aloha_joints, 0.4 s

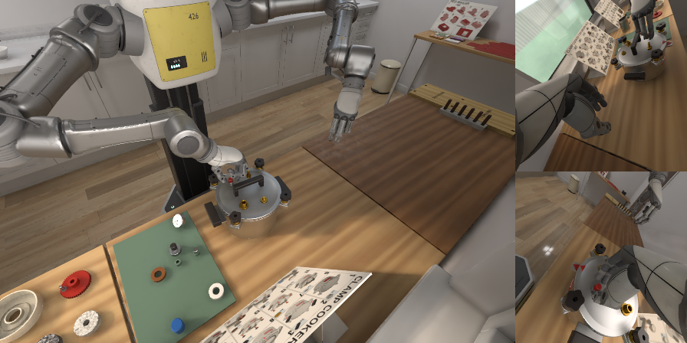R joints 58 59 -72 128 71 -46 0, 508 -89 164, 0 1 -100, 17 99 0, 23, tips 15 31 134, 25 70 135, 7 71 135, -11 43 71. L joints 71 80 -82 118 90 -35 -2, 603 271 232, 0 0 -100, -57 82 0, 32, tips 15 -27 135, 26 -74 136, 7 -75 136, -11 -43 71. Torso joints 800. Base. Camera 956 -342 703, -55 44 -71, 61 79 2
[1.247, 1.393, -1.436, 2.065, 1.567, -0.611, -0.038, 0.31, 0.015, -0.027, 0.135, 0.026, -0.074, 0.136, 0.007, -0.075, 0.136, -0.011, -0.043, 0.071, 1.008, 1.033, -1.265, 2.226, 1.243, -0.798, -0.002, 0.22, 0.015, 0.031, 0.134, 0.025, 0.070, 0.135, 0.007, 0.071, 0.135, -0.011, 0.043, 0.071, 0.800, 0.000, 0.000, 0.000]

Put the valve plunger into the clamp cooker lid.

[1.247, 1.393, -1.436, 2.066, 1.567, -0.612, -0.037, 0.30, 0.014, -0.027, 0.134, 0.026, -0.074, 0.136, 0.007, -0.075, 0.135, -0.011, -0.043, 0.071, 1.069, 1.133, -1.211, 2.233, 1.428, -0.811, -0.099, 0.24, 0.015, 0.030, 0.134, 0.025, 0.071, 0.135, 0.007, 0.072, 0.135, -0.011, 0.043, 0.071, 0.800, 0.000, 0.000, 0.000]
